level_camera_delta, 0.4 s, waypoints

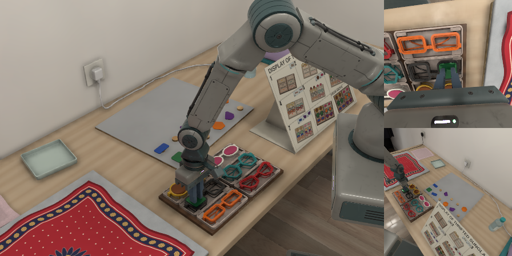R -8 895 896, 1 100 0, -68 0 -73, 13. Base. Camera 1719, -1 59 81, 100 2 0

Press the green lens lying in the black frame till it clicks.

R500510500
